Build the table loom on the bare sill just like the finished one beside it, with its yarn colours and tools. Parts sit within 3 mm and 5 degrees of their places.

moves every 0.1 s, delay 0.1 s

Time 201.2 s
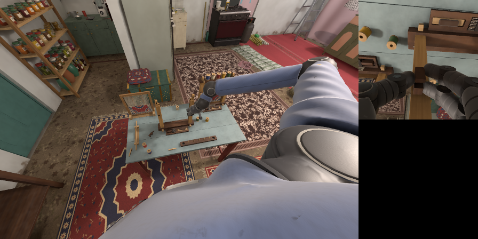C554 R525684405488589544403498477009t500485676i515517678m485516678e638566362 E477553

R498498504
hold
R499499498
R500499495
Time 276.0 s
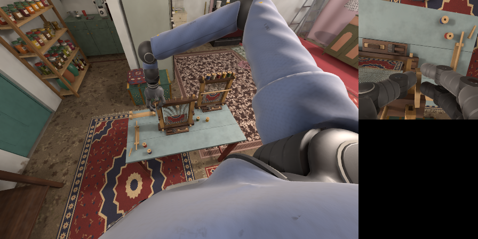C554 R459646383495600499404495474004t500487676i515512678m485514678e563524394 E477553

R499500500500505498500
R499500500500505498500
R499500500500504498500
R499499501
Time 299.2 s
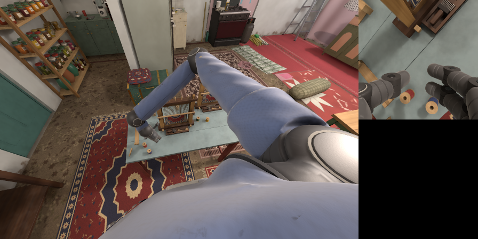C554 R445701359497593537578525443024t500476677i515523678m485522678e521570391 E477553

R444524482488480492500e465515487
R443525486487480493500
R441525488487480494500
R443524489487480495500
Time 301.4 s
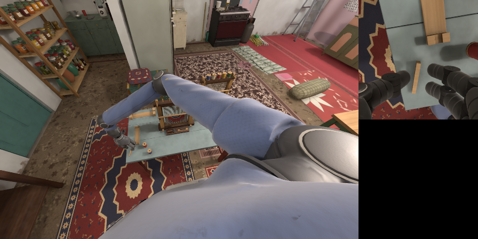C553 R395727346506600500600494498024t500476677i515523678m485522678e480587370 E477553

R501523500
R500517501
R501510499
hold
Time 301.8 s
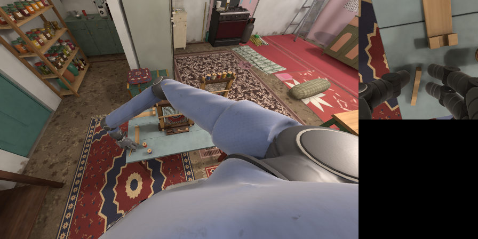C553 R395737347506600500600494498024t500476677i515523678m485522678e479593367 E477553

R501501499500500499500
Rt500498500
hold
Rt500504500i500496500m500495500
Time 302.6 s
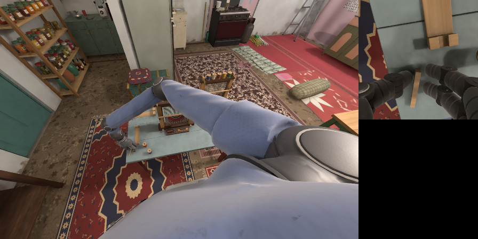C553 R396737347506600500600494498014t500481676i515518678m485517678e479593367 E477553

Rt500504500i500495500m500495500
Rt500504500i500495500m500494500
Rt500504500i500495500m500494500
Rt500499500i500495500m500498500
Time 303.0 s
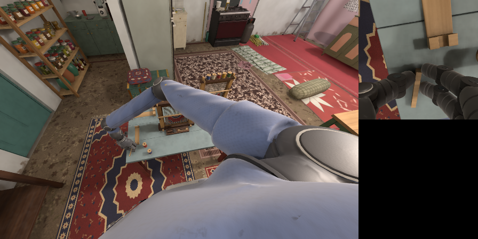C553 R396737347506600500600494498005t500485677i515513678m485511679e479593367 E477553

Rt500503499i500498499m500498499
Rt500506497i500497498m500496497
Rt500510496i500496497m500495497
Rt500508497
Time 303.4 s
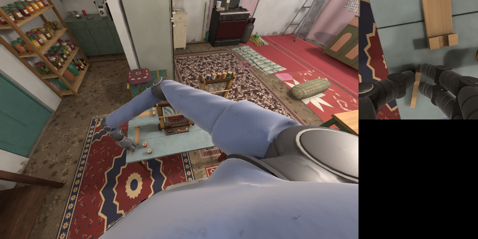C553 R396737347506600500600494498004t500485676i515512678m485510678e479593367 E477553

Ri500495498m500495498
Ri500494498
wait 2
R502486500501502500500
R507473502501505500500
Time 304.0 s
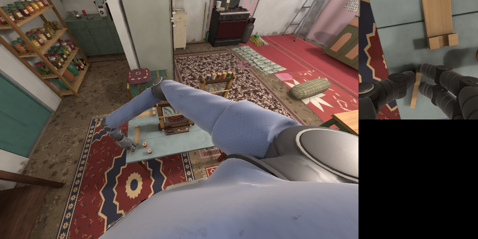C553 R396737347506600500600494498003t500486676i515512678m485511678e479593367 E477553

R523466508501514501500
R539464512501523501500
R550463517501530501500
R554464518500533501500
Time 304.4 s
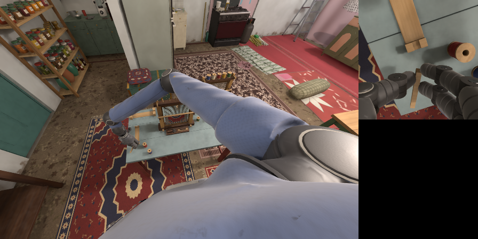C553 R406723350505600501597495478003t500486676i515512678m485511678e492587377 E477553

R556465519500534500500e564487525
R556464519501534500500e562480522
R554464518500534500500e558468520
R555464518500535500500e560469516
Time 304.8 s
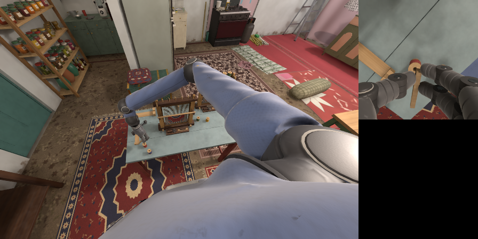C554 R432706359502600500570499428003t500486676i515512678m485511678e527576390 E477553

R556464518500535500500e565477511
R556465518499534500500e567483506
R556464519499534500500e567483502
R556463519499534500500e568482498
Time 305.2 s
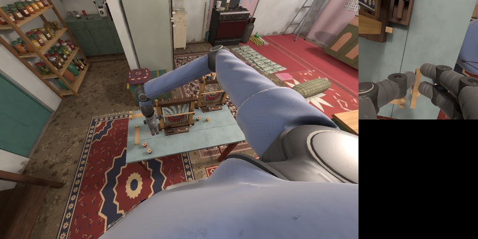C554 R453692367500600500530500405003t500486676i515512678m485511678e549568394 E477553

R556464519499534500500e568481494
R555464519499534500500e569481490
R555464518499534500500e567482486
R556463519499535500500e567481482
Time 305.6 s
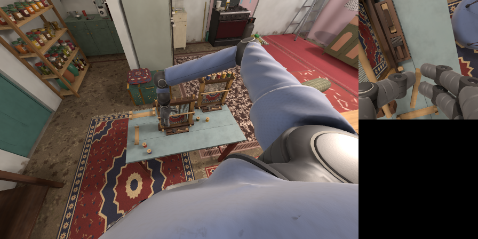C554 R477677376498600499479499402003t500486676i515512678m485511678e579560392 E477553

R556463518499535500500e564479479
R555464518499533500500e560481476
R553465518498532500500e558483473
R548468516498530500500
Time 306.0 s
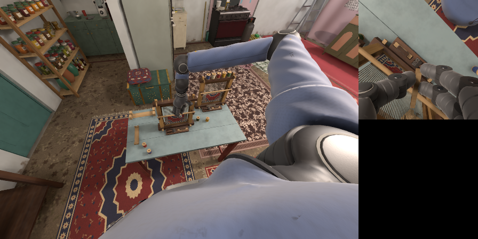C554 R502660385496600499433497426003t500486676i515512678m485511678e608550383 E477553

R540473513499525500500
R531477511499520500500
R523483508499515499500e518466487
R517488507499511499500e509461492
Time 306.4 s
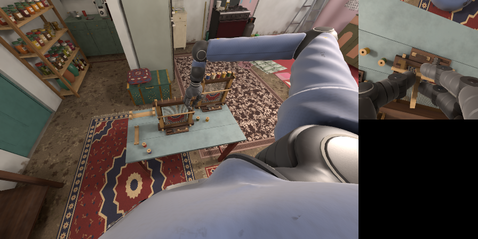C554 R520648392494600499408494460003t500486676i515512678m485511678e627541372 E477553

R512491508500509499500e509473493
R508495507500506500500e507490494
R504497506500503500500e504494497
R502499505e501494499
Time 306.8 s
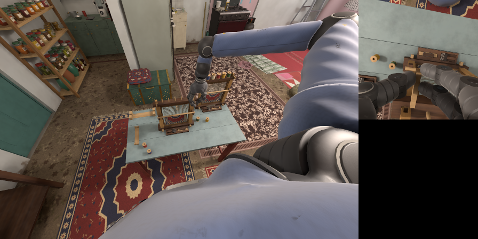C554 R526646396495600498404494471003t500486676i515512678m485511678e630533370 E477553

R500499504e497494501
R499500502e497493501
R498499500500501500500
hold
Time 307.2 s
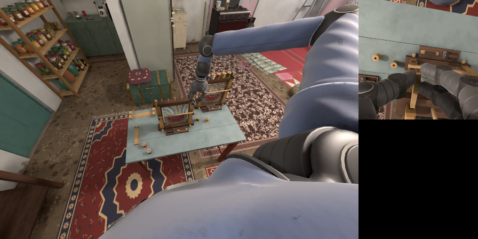C554 R526646397495600498404495471003t500486676i515512678m485511678e628530370 E477553

hold
hold
R500499499
hold
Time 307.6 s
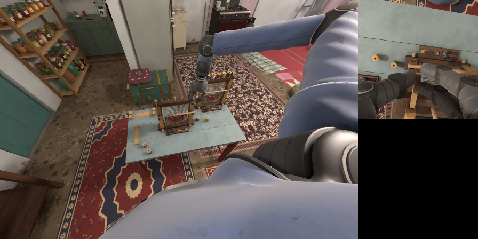C554 R526646397495600498404494472003t500486676i515512678m485511678e628530370 E477553

R499499498500499500500
R500500498
R501501499499499501500
R501501499499498501500
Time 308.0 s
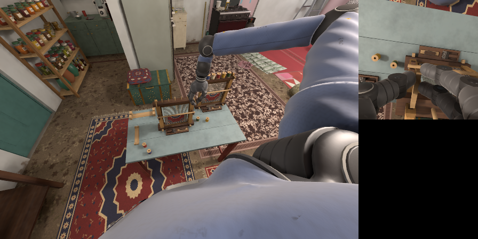C554 R526646398494600498404494471003t500486676i515512678m485511678e629530370 E477553

R500501500
R499500501
R499498502
R499498501
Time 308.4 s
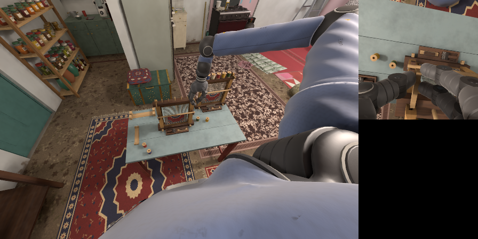C554 R526647399494600497405493470003t500486676i515512678m485511678e629531370 E477553

R499498500
R500498500
hold
R500499499
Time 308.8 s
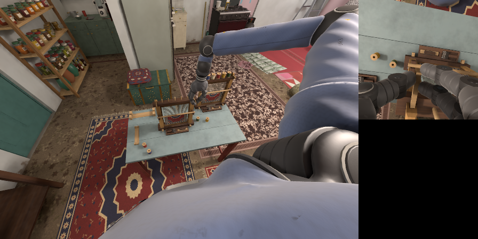C554 R526647399494600497405493470003t500486676i515512678m485511678e629531370 E477553

R500499499
R501498500
hold
R500498499
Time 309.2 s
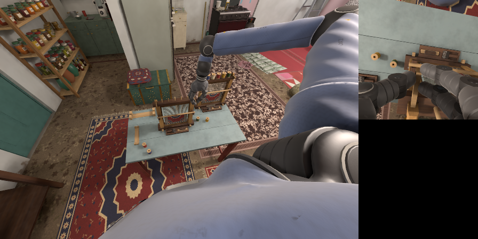C554 R527647400494600497405493470003t500486676i515512678m485511678e629531370 E477553

hold
R498499499
R498499500
hold
hold
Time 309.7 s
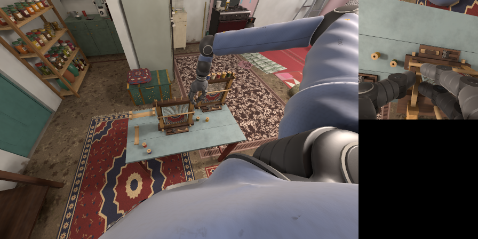C554 R526647400494600497405493470003t500486676i515512678m485511678e629531370 E477553

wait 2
R499498498
R499498497
hold
R499498498
hold
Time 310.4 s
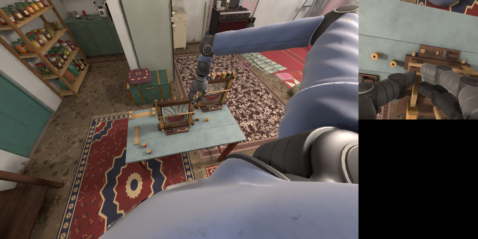C554 R526647400494600497405493470003t500486676i515512678m485511678e629531370 E477553

hold
hold
R499499501t500508497m500496499
R498499503
R498499504
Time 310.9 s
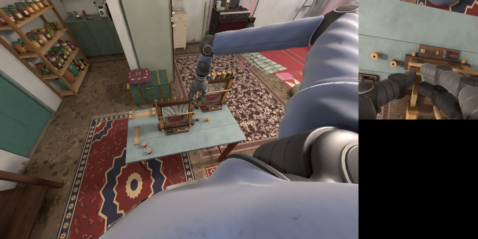C554 R526647401494600497405493470003t500486676i515512678m485511678e628531370 E477553

R498499504
R498499504500500500500
R498498504
R498498503
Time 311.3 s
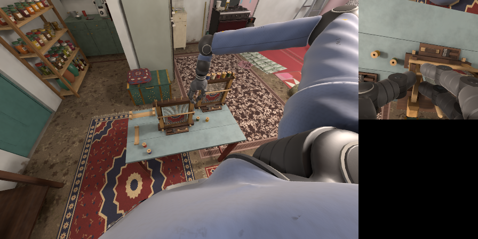C554 R526647403494600497405493470003t500486676i515512678m485511678e627531371 E477553

R498499503
R498499503
R498498504
R499498504
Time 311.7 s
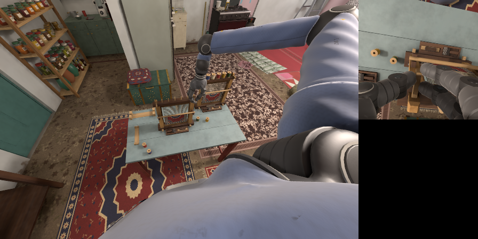C554 R525648405494600497405493470003t500486676i515512678m485511678e626531371 E477553

R499498503
R499499501
hold
R499498498
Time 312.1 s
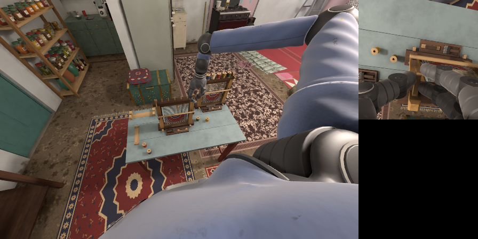C554 R525648407494600497405493470003t500486676i515512678m485511678e626531372 E477553

hold
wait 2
R500498498
R500498497
hold
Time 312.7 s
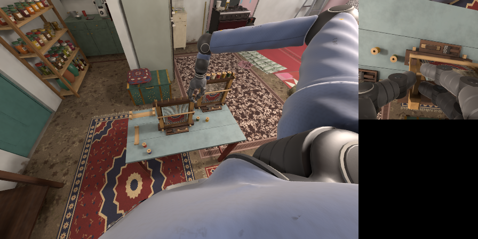C554 R525648406494600497405493470003t500486676i515512678m485511678e626531372 E477553

R499498497
R499498497
hold
hold
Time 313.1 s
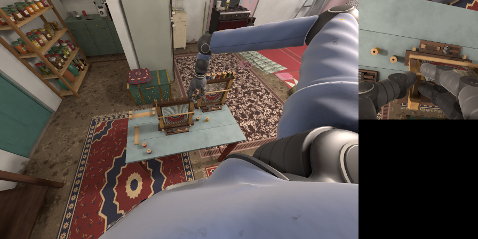C554 R525648406494600497405493470005t500485677i515513678m485511679e626531372 E477553

Rt500504499i500497499m500497499
Rt500499500i500499500m500499500
Rt500499500i500502500m500502500
Rt500497500i500503500m500503500
Rt500497500i500504500m500504500
hold
Rt500499500m500504500
hold
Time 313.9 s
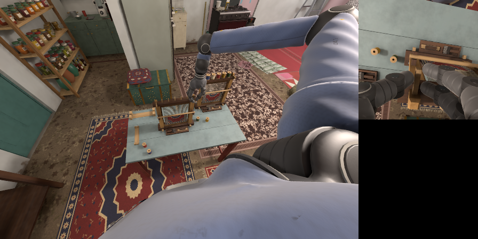C554 R525648406494600497405493470012t500482677i515516678m485515679e626531372 E477553

hold
hold
R501498489
R503499480m500499500e509500494
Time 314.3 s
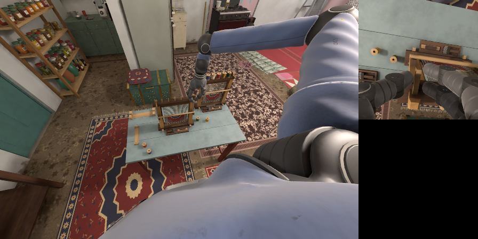C554 R525648405494600497405493470013t500482677i515517678m485518679e626531372 E477553

R500501478500501500500
R495502482501501500500
R491504490501501500500
R489504497
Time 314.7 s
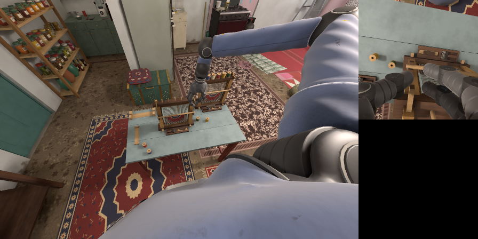C553 R524649398494600498405493471013t500482677i515517678m485517679e627532371 E477553

R492502501500501499500
R496499502
R499497502
R500497501
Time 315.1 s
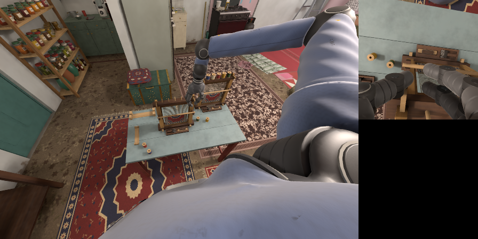C554 R522650399495600498404494472013t500482677i515517678m485517679e625532373 E477553

R499497501
R499497501
R499497501
hold
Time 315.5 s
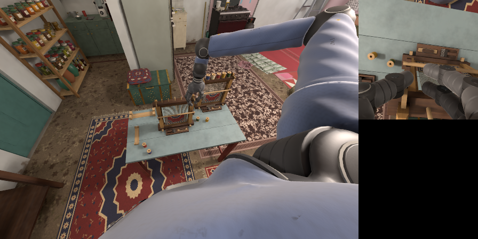C554 R522649400494600498404494472013t500482677i515517678m485517679e624532373 E477553

hold
hold
R500492496
R500486495
R504482501
